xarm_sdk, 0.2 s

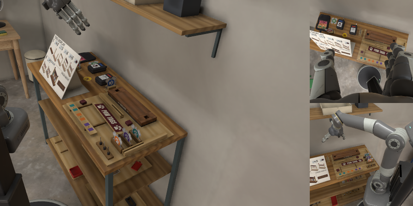R 531 -207 528, 41 -32 -85, -66 -75 -4, 152, tips 0 -92 176, 30 90 178, 0 90 178, -30 90 178. Base. Camera -726 -552 937, 82 -8 -57, -3 -99 10
arm.set_servo_cartesian([531.5, -206.8, 528.2, -177.2, -31.4, -43.0])
arm.set_gripper_position(850)
arm.move_thumb(0.0, -92.4, 176.0)
arm.move_index(30.3, 90.2, 178.2)
arm.move_middle(0.0, 90.2, 178.2)
arm.move_ring(-30.3, 90.2, 178.2)
base.move(0.0, 0.0, 0.0)

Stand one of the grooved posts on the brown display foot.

arm.set_servo_cartesian([530.9, -207.7, 528.5, -177.2, -31.4, -43.0])
arm.move_index(30.3, 90.1, 178.2)
arm.move_middle(0.0, 90.1, 178.2)
arm.move_ring(-30.3, 90.1, 178.2)
base.move(3.5, -0.2, -6.7)
